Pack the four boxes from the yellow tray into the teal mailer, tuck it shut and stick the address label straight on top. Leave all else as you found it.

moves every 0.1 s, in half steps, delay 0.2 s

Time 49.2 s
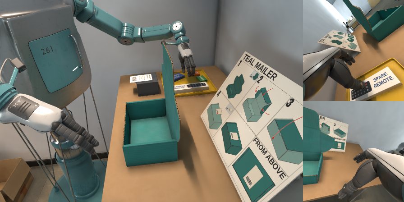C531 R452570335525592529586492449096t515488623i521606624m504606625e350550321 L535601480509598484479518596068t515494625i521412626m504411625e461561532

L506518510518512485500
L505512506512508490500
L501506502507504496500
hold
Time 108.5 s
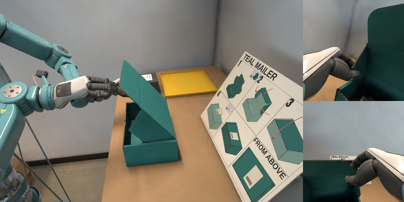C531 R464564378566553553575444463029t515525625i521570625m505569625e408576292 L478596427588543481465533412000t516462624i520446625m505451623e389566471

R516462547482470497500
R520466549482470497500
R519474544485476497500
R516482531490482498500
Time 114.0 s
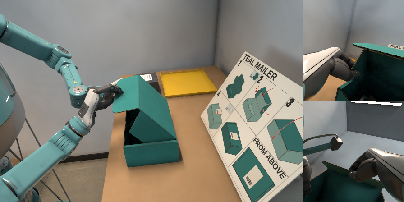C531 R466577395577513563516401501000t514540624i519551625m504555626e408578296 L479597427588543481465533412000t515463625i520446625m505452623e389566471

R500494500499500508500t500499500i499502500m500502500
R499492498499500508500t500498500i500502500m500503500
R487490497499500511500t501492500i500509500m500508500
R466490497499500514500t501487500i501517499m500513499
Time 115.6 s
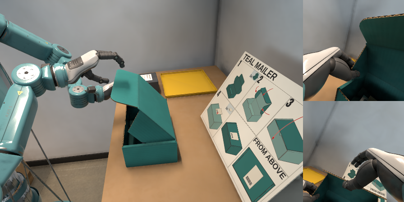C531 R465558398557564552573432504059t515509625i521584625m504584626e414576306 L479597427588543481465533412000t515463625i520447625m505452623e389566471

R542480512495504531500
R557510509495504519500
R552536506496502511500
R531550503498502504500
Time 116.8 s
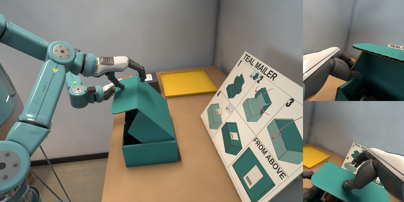C531 R478572402531587537594465502058t516511625i521584625m504584625e421571320 L478597427588544481465533412000t515463625i520447625m505452623e389566471

R533538501494500524500
R528528502497498518500t498499499
R520518502498498510500
R510510499500498503500t498502500
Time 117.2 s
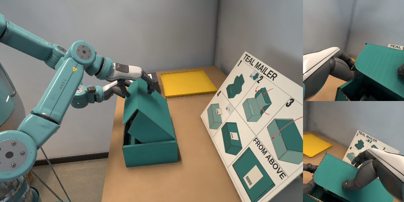C531 R482580402516593532598482501060t516509625i521584625m504584625e423569324 L478597427588543481465533412000t515463625i520447625m505452623e389567471

R504504499
Rt498504500
Rt498505500
Rt499502500i500495500m500495500 Lt497493498i500505498
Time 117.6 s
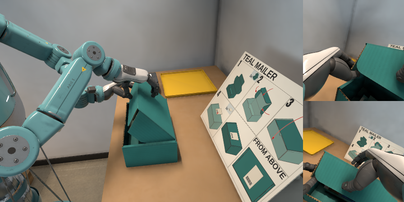C531 R485583402509594532599489503063t516506624i521584625m504584625e424567325 L479597427588543481465533412000t515463625i520447625m505452623e389566471

Lt499500500i500501500e492506499
R502500499i500495500m500495500 L497500500t500501500i500499500m500499500
Rt500505500i500499500m500500499 Lt500501500i500498500m500498500
Rt500510500i500498500m500500499 L500500500t500502499i500498499m500497500
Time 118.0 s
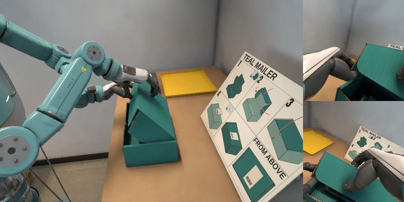C531 R485583402509594532599489503059t516507624i521580625m504580626e424567325 L479597427588543481465533413000t516464625i520446625m505452623e389567471

Lt500502499i500498499m500496500
Lt499508499i500490500m500488501
Rt499507500i500498500m500497500 Lt499510500i500486501m500485502
Rm500496500 Li501489501m500485502
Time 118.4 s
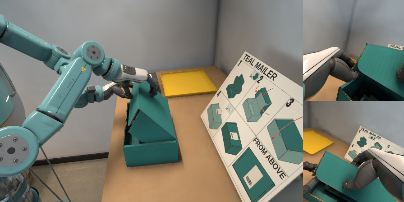C531 R485583402509594532599489503054t516510624i521578625m504580625e424567325 L478597427588544481464533413005t516466624i520444624m505449623e388567471

Ri500498500
L496498501
L484492503m499498500e484506509
R500504500499500498500 L469486513e471506522
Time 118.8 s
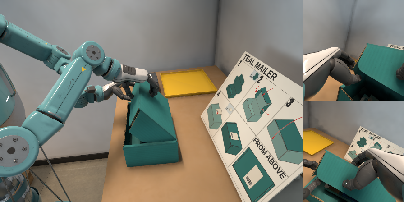C531 R485583402510594532599489503052t516511624i521577625m504580625e424567325 L478597427588544480464533413029t515475624i521431625m505433625e388567471

R494510500499500493500 L452478524e464496538
R489518499501500486500 L451480547e460482552
R480526498502500477500 L461490572506500500500e456470563
R477532498501500473500 L472498581515502503500e458464562
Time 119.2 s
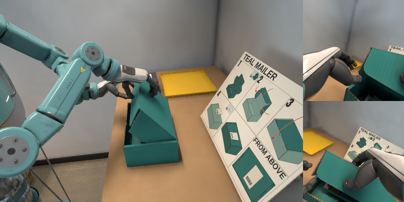C531 R485583402512594531599486503052t516511624i521577625m504580625e424568325 L472594430588544480464533413030t515476624i521431625m504431625e383567476

R477536498501500470500 L478502576527506504500e464464554
R477538498501502467500 L483504567532506504500e471466543
R479540497501502467500 L485504560535506504500e474468535
R482540497503500469500 L485504554535506504500e476470531
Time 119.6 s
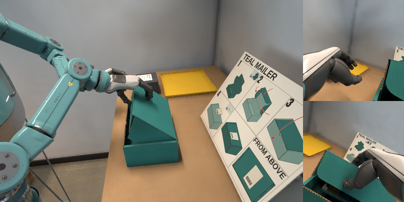C531 R481588402530590532595468503051t516512624i521577625m504580625e417574320 L465593445587547484462542418030t515476624i521431625m504431625e374560488

R485540497503500469500 L485504554535506504500
R489534499502500475500 L485504554535506504500
R492526499500500482500 L485504554536506506500
R496516501499500490500 L485506554536506506500
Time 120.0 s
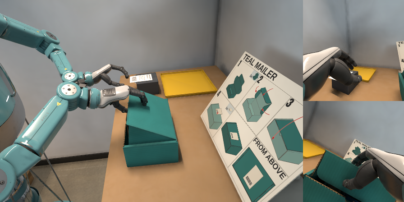C531 R478595402550580534584446502051t516512624i521577625m504580625e409580316 L461594458585553493457560433030t515476624i521431625m504431625e369554495

L485504554535506504500
R500504500 L485504554535506504500
L485506554535506504500
L484506553535506504500e483472514
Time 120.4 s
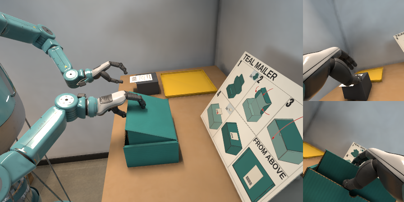C531 R477598402557575533579439502051t516512624i521577625m504580625e406582315 L458595470583556504452574453030t515476624i521431625m504431625e363548500

L484504553535506504500
L486504546529506504500
L490504535521504503500
L495502519513502503500
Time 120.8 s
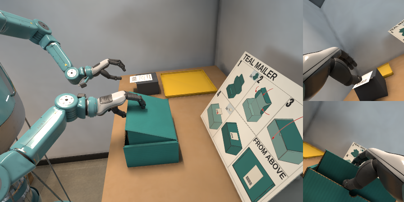C531 R477598402557575533579439502051t516512624i521577625m504580625e406582315 L454596482581556515448582477030t515476624i521431625m504431625e359543503

hold
hold
hold
hold
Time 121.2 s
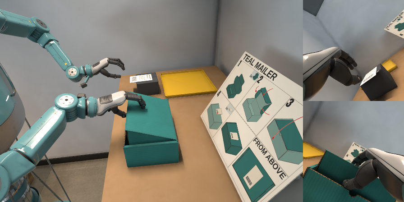C531 R477598402557575533579439502051t516512624i521577625m504580625e406582315 L453596487581556520446583487030t515476624i521431625m504431625e357541504

hold
L502500499
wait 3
R500502500500502506500t500502500i500499500m500498500e508498501 L508510501
R498500501499504511500t501500500i500499500m500499500 L517520504
R498496504500506521500t500499500i500501500m500501500 L529532510
R497494505499510530500t500499500i500502500m500501500 L535540510
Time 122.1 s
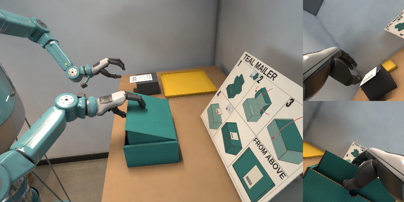C531 R477598402557575533579439502051t516512624i521577625m504581625e406581315 L453596487581556520446583486030t515476624i521431625m504431625e358542504

R495496504497510534500t500499500i500502500m500501500 L535538510
R493500504497508534500t500499500i500502500m500501500 L532532510
R490510501497504531500t500493500i500510500m499506500 L528524508
R489522499499498527500i500511500m499507500 L521516506
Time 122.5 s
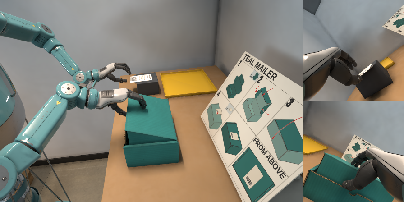C531 R475598402543586529590456497058t516509624i521580625m505585626e408581320 L461604489581556519446583487030t515476624i521431625m504431625e364548500

R490530498499496517500m499506500 L511506504
R495532497499498508500m499504500 L504502499
R496532498
R497528500500500503500e499500496
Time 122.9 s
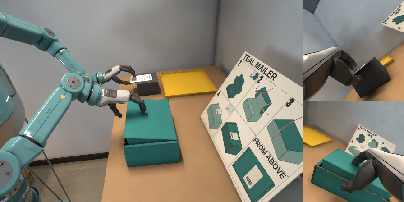C531 R473601402527592528596473497073t516503624i522590626m504593625e409580323 L465608490581556519446583487030t515476624i521431625m504431625e367551498

R500516500m499499500
R502508499m500497500
Rm500496500
Rm500495501
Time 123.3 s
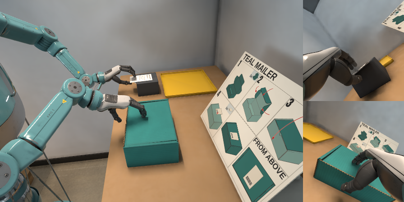C531 R472606402525593528597474498076t516502624i522591626m504596625e408580322 L465608490581556520446583487030t515476624i521431625m504431625e367551498

R500504500t500503500i500498500 Lt500497500i500502500m500502500
R500494500t500509500i500492500m500490501 Lt500494500i500504500m500505500
R503480497t499512500i500488500m500487501 L498500501i500504500
R522460486498494501500t499512500i500488500m500488500 Lt500495500i500504500m500505500
R545450470496486501500t500511500i500488500m500488500 Lt500496500i500504500m500505500
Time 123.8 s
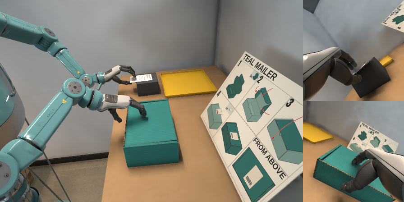C531 R472605402525593528597474498074t516503624i522590625m505595625e408580322 L465608490581556520446583486028t515475624i521432625m504431625e367551498

R566458455494480502500t500510500i500488500m500488500 Lt500496500i500504500m500505500
R579470444493478501500t500509500i500489500m500488500 Lt500496500i500505500m500505500
R583476440493476501500t500509500i500494500m500489500 Lt500496500i500505500m500505500
R582476442493474501500t500502500i500497500m500494500e553448445 Lt500496500i500505500m500505500
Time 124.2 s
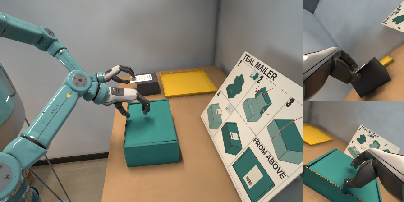C531 R480597396521594527597476507041t515519624i522573626m505577626e415576317 L465608490581556520446583486015t515468624i521437625m504439625e367550498

R579476444493476501500t500503500m500496500 Lt500495500i500505500m500505500
R572478449494478502500i500497499m500499499 Lt500495500i500505500m500505500
R553484463496484501500t501507499i499494499m500497499 Lt500495500i500505500m500503500
R533490477497490500500t500501500i500499500m500499500 Lt500499500i500504500m500501500
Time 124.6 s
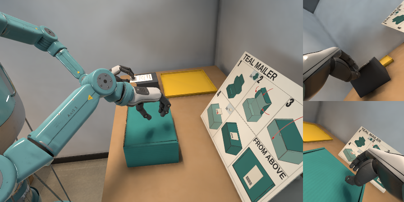C531 R497592383516596525594477526026t515525624i522566626m505567626e426566306 L465608490581556520446583487005t515464625i521443625m504445625e367551498

R515496490t500501500i500502500 Lt501493497i500503498m501503498
L501500502t501487495i499506497m501505497
Rt500499500 L503490500t502483493i499509495m501506496
L502480499t501486495m500507497
